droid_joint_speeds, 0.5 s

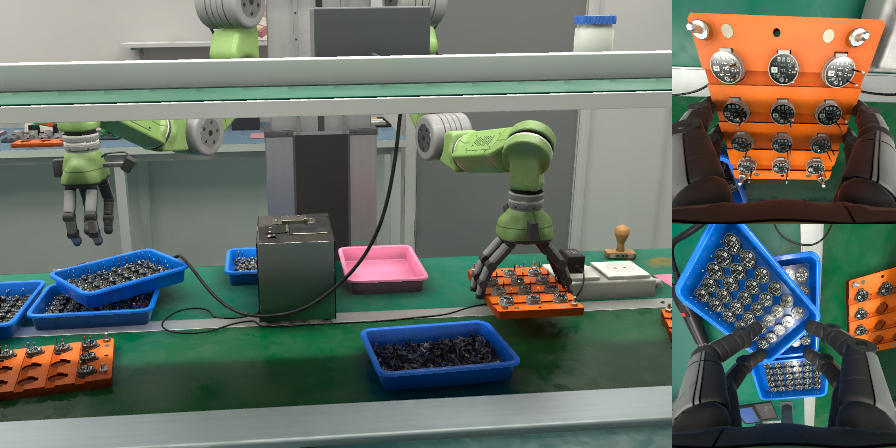R joints 36 -2 49 71 106 165 74, 433 -443 157, 0 1 -100, 100 -7 0, 47, tips 18 -31 146, 18 31 146, -18 31 146, -18 -31 146. L joints 15 6 32 63 135 127 31, 526 314 52, 0 0 -100, 0 100 0, 126, tips 18 78 143, 18 -78 143, -18 -78 143, -18 78 144. Torso joints 720. Base. Camera 1722 -112 525, -96 8 -27, 8 100 -1

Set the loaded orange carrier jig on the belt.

[0.00, 0.01, -0.01, 0.00, 0.00, 0.00, 0.01, 0.63, 0.000, 0.000, 0.000, 0.000, 0.000, 0.000, 0.000, 0.000, 0.000, 0.000, 0.000, 0.000, 0.00, 0.01, -0.01, -0.01, 0.00, -0.01, 0.01, 0.00, 0.000, 0.000, 0.000, 0.000, 0.000, 0.000, 0.000, 0.000, 0.000, 0.000, 0.000, 0.000, 0.000, -0.001, 0.000, 0.000]
